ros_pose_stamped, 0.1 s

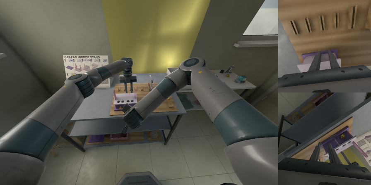R 541 16 59, 70 2 -71, 45 76 47, 30. L 715 47 51, -21 -1 -98, 2 -100 0, 30. Base. Head -3 42. Camera 140 -4 589, 74 -4 -67, -5 -100 0
right_pose: {position: {x: 0.5407, y: 0.0157, z: 0.0587}, orientation: {x: 0.319, y: 0.868, z: 0.143, w: 0.352}}
right_gripper: {position: 0.0296}
left_pose: {position: {x: 0.7150, y: 0.0474, z: 0.0511}, orientation: {x: 0.994, y: 0.010, z: -0.106, w: 0.003}}
left_gripper: {position: 0.0298}
base: {forward: 0.0000, left: 0.0000, turn_left: 0.000}
head: {pan: -0.053, tilt: 0.733}

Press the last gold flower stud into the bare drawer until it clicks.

right_pose: {position: {x: 0.5512, y: -0.0485, z: 0.0668}, orientation: {x: 0.529, y: 0.758, z: 0.228, w: 0.306}}
left_pose: {position: {x: 0.7102, y: 0.0368, z: 0.0510}, orientation: {x: 0.994, y: 0.010, z: -0.106, w: 0.003}}
base: {forward: 0.0000, left: 0.0001, turn_left: 0.000}
head: {pan: -0.051, tilt: 0.734}
